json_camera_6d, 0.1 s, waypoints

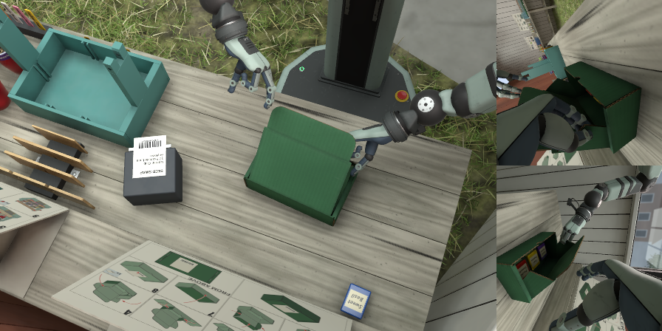R 3 -144 1026, -14 86 50, 83 37 -41, 77, tips 13 -5 105, 20 83 106, 5 86 106, -8 34 55. L 214 8 1064, -32 91 26, 87 39 -29, 0, tips 12 -31 104, 18 -41 104, 5 -42 102, -8 -36 47. Base. Camera 1111, -10 -36 -93
{"right": {"position": [0.003, -0.144, 1.026], "rotation": [0.541, -0.358, 0.761, 0.830, 0.375, -0.414], "gripper": 0.077, "thumb": [0.013, -0.005, 0.105], "index": [0.020, 0.083, 0.106], "middle": [0.005, 0.086, 0.106], "ring": [-0.008, 0.034, 0.055]}, "left": {"position": [0.214, 0.008, 1.064], "rotation": [0.367, -0.134, 0.921, 0.873, 0.391, -0.291], "gripper": 0.000, "thumb": [0.012, -0.031, 0.104], "index": [0.018, -0.041, 0.104], "middle": [0.005, -0.042, 0.102], "ring": [-0.008, -0.036, 0.047]}, "base": [0.000, 0.000, 0.000]}

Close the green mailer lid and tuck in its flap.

{"right": {"position": [0.056, -0.109, 0.968], "rotation": [0.732, -0.441, 0.519, 0.681, 0.450, -0.578], "gripper": 0.081, "thumb": [0.013, -0.010, 0.103], "index": [0.020, 0.089, 0.104], "middle": [0.005, 0.090, 0.106], "ring": [-0.008, 0.034, 0.055]}, "left": {"position": [0.215, 0.009, 1.064], "rotation": [0.368, -0.135, 0.920, 0.873, 0.391, -0.291], "gripper": 0.000, "thumb": [0.013, -0.045, 0.099], "index": [0.017, -0.034, 0.101], "middle": [0.004, -0.040, 0.100], "ring": [-0.008, -0.035, 0.047]}, "base": [-0.001, 0.000, 0.000]}
